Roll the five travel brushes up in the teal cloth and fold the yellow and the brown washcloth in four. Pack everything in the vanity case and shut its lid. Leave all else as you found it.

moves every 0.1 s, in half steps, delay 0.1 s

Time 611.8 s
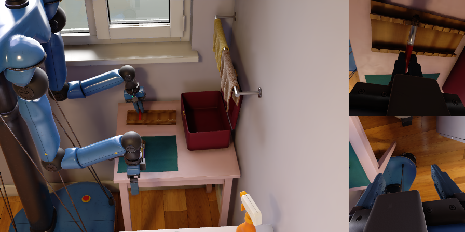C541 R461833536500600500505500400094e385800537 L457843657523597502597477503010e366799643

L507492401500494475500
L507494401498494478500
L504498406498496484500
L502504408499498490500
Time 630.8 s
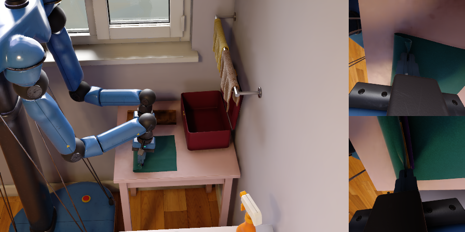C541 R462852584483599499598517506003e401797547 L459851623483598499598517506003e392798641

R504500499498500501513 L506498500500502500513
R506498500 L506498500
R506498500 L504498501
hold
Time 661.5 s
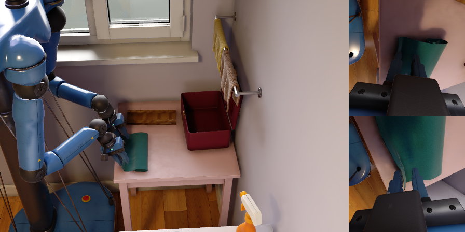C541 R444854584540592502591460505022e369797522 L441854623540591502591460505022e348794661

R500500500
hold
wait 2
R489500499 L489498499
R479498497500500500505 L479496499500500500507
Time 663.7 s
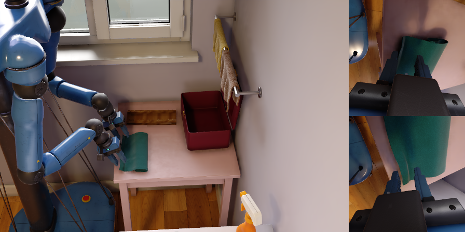C541 R440853583540592502591460505030e368797519 L441851623534594502594466506036e348794660

L509494502
hold
hold
hold
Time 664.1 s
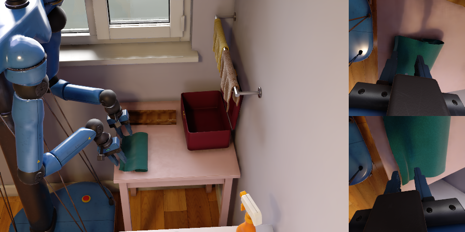C541 R440854583540592502591460505030e368797519 L443850624528596502596472506036e353796655

hold
R501490496500500500507 L505492497501500502504
R502478491 L511484495500500506515
R502464483 L518476489499500511500
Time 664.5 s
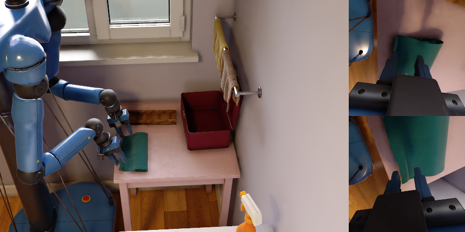C541 R440852583540592502591460505030e367797519 L443849623527596502596473506036e354796655

R503452472499500498500 L523472484499500513522
R509448463501500496500 L523476479499500513500
R513450457500500494500 L523482477499500513507
R518454452500500492500 L520486476501500510500
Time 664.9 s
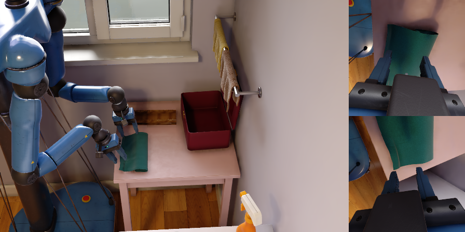C541 R442842576542591503591458505037e363795517 L448844620518598501598482506065e363799650

R526456450499500490500 L519488476500500508507
R530458449500500492497 L517492477498500509500
R530458449500500492500 L518494474498500509505
R532460450499500490500 L517496477500500508500
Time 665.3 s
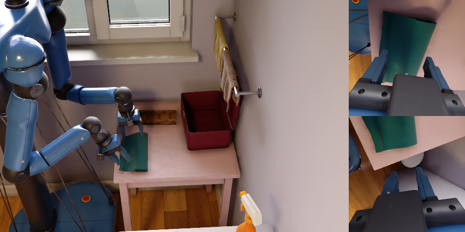C541 R447832565548588503588452505037e355794518 L452842614511599501599489506077e373800646

R533460454501500489500 L517498479500500506500
R536460455501500489503 L517500479500500506500
R540462456499500488504 L515500477500500506505
R544464457499502488500 L515500479500500506500
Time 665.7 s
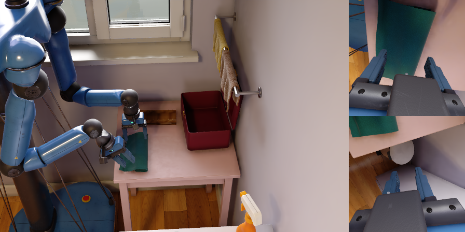C541 R455823554554584504584446505034e350793525 L456841609506600501600494506082e381800643

R547464459501502487505 L515502479500500506503
R547466460501500487500 L515504479499500504500
R547470465501500489500 L512504482499500504500
R535478474500500492500 L507502488
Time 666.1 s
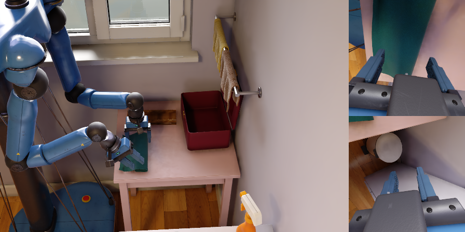C541 R465816545562579504578438505039e353795533 L459842605502600500600498506086e387799639

R523486484 L506502492499500502500
R510492491499500498500
hold
hold
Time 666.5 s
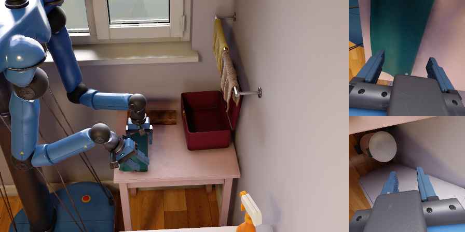C541 R470813542564577504577436505039e357796536 L460843603500600500600500506086e390798638

hold
R500504500 L500504500
R500518500e500518500 L500516500e500518500
R500534500e500536500 L500534500e500536500
R500546500e498542499 L500546500e500544500
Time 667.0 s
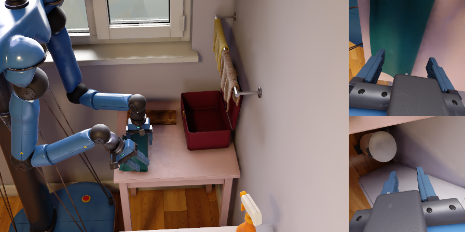C541 R469815542564577504576436505039e357798536 L460844603500600500600500506086e390800638

R500550500e496540499 L500550500e498540501
R498546501e496540499 L500544500e498540501
R500538500e500540500 L500538500e500540500
R500526500e504542501 L500528500e502540499
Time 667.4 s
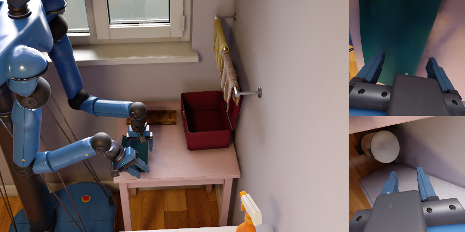C541 R469826542564577504577436505039e356807536 L460855603500600500600500506086e390809638

R500512500e506528500 Le502526499
hold
hold
hold
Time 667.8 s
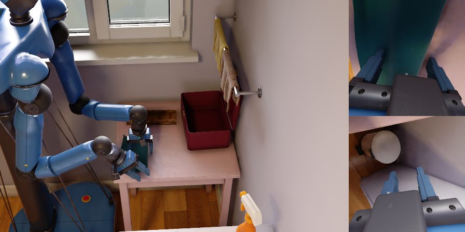C541 R469829542564577504577436505039e357813536 L460858603500600500600500506086e390815638

hold
hold
hold
L500504500500500500497
L498506501
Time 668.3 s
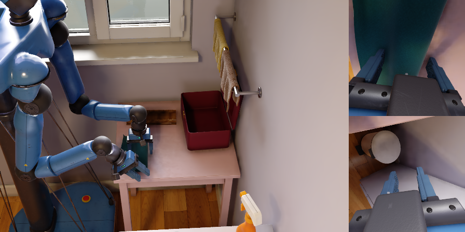C541 R469829542564577504577436505039e357812536 L460859603500600500600500506086e390815638

hold
hold
L500500500502500499497
L500500500502500499497
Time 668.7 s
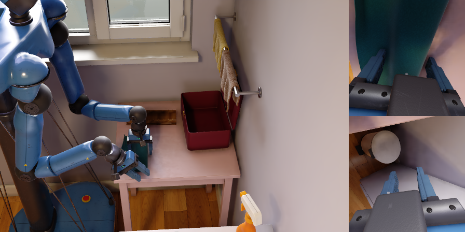C541 R469829542564577504577436505039e357812536 L460859603500600500600500506081e390815638

L500500500500500500497
L500500500500500500497
L500500500500500500497
L500500500500500500497
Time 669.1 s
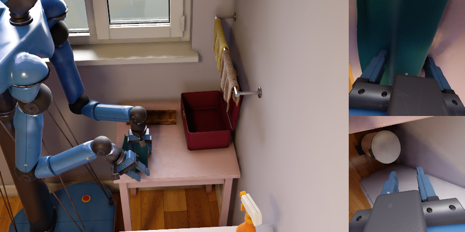C541 R469829542564577504577436505039e357812536 L460859603500600501600500506075e390815638

L500500500500500500497
L500498500500500500497
L500498500500500500497
L500500500500500500497
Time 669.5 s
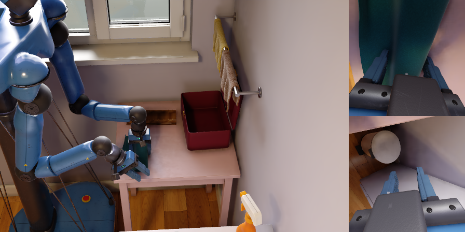C541 R469829542564577504577436505039e357812536 L460859603500600501600500506069e390815638

L500500500500500500497
L500500500500500500497
L500500500500500500497
hold
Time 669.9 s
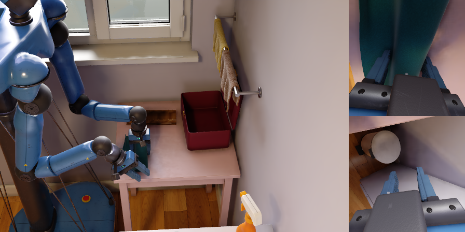C541 R469829542564577504577436505039e357812536 L460859603500600501600500506063e390815638

hold
L500500500500500500497
hold
L500500500500500500497
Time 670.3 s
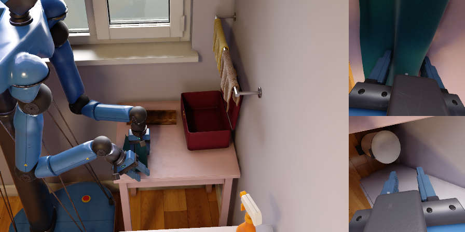C541 R469829542564577504577436505039e357812536 L460859603500600501600500506060e390815638

hold
L500500500500500500497
hold
L500498500500500500497
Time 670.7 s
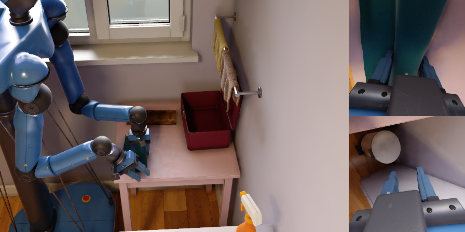C541 R469829542564577504577436505039e357812536 L460859603500600501600500506054e390815638

hold
L500500500500500500497
hold
L500500500500500500497
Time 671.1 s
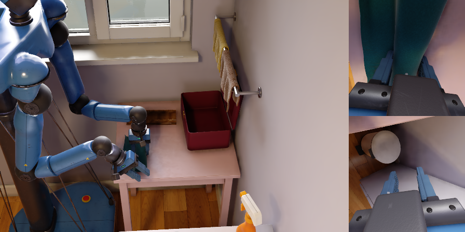C541 R469829542564577504577436505039e357812536 L460859603500600501600500506051e390815638

hold
L500500500500500500497
L500500500500500500497
L500500500500500500497
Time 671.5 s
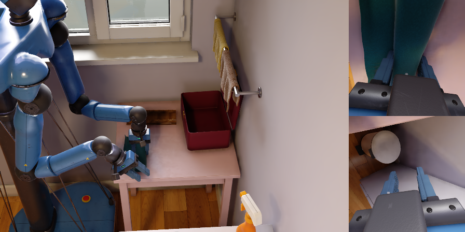C541 R469829542564577504577436505039e357812536 L460859603500600501600500506049e390815638

hold
hold
hold
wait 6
L500488500499500498500
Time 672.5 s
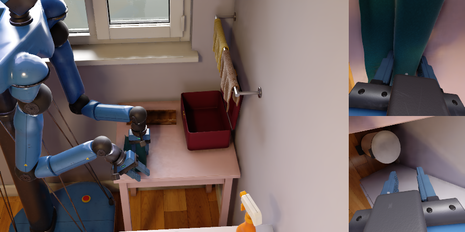C541 R469829542564577504577436505039e357812536 L460859603500600501600500506048e390815638

L502476499499500496500
L504458501500502492500
L509440502499502490500
L515430502501500487500
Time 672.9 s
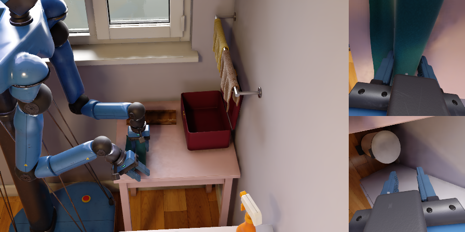C541 R469829542564577504577436505039e357812536 L461852604505600500600495506048e389815638

L522428506502500483500
L528430511501500481500
L533432514501500481500
L538438517502500483500
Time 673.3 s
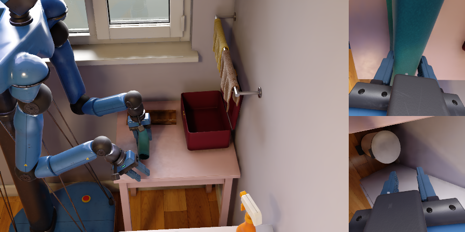C541 R469829542564577504577436505039e357812536 L466837605517598501598483506048e391814637

L539446521500498485500
L534460520501498489500
L520480511
hold
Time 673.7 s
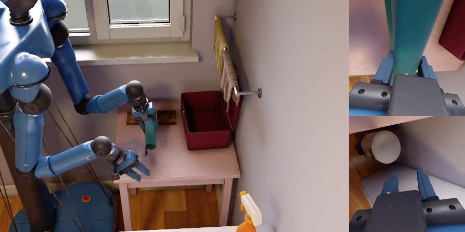C541 R469829542564577504577436505039e357812536 L474827609526596501596473506048e396813636

L500500500500500500497
L498500501500500500497
L498502501
hold
